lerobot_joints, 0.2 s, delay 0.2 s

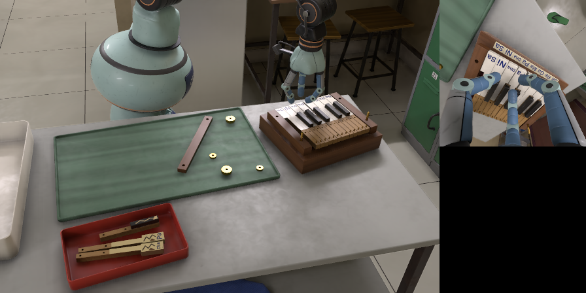R joints 36 27 101 7 46 -69, 387 -288 112, -2 1 -100, 87 49 -1, 31, tips 0 -32 146, 17 10 147, -16 9 146. Torso joints 251. Base. Camera 192 -1398 818, -2 78 -63, 100 4 1
{"j1.pos": 35.6, "j2.pos": 27.0, "j3.pos": 100.8, "j4.pos": 7.2, "j5.pos": 46.3, "j6.pos": -69.4, "grip.pos": 22, "thumb_x.pos": 0.0, "thumb_y.pos": -32.1, "thumb_z.pos": 146.4, "index_x.pos": 16.9, "index_y.pos": 9.8, "index_z.pos": 146.7, "middle_x.pos": -16.3, "middle_y.pos": 9.2, "middle_z.pos": 146.4, "t1.pos": 250.9, "forward.pos": 0.0, "left.pos": 0.0, "turn_left.pos": 0.0}

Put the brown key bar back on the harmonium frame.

{"j1.pos": 35.6, "j2.pos": 27.1, "j3.pos": 100.7, "j4.pos": 7.2, "j5.pos": 46.3, "j6.pos": -69.4, "grip.pos": 49, "thumb_x.pos": 0.0, "thumb_y.pos": -54.1, "thumb_z.pos": 151.4, "index_x.pos": 41.9, "index_y.pos": 23.8, "index_z.pos": 152.7, "middle_x.pos": -42.3, "middle_y.pos": 24.2, "middle_z.pos": 152.3, "t1.pos": 250.9, "forward.pos": 0.0, "left.pos": 0.2, "turn_left.pos": 0.0}
